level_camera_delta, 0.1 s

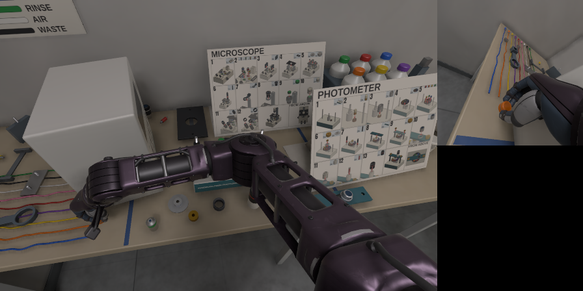R -291 491 207, -1 100 0, -98 -1 20, 13, tips 12 26 104, 20 52 105, 5 51 105, -8 36 47, -18 35 43. Base. Head -12 48. Camera 564, 0 74 67, 100 0 0

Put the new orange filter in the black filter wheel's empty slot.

R521490505500501499487t500511497i499496499m500494497r500500500l500500500 B500500500
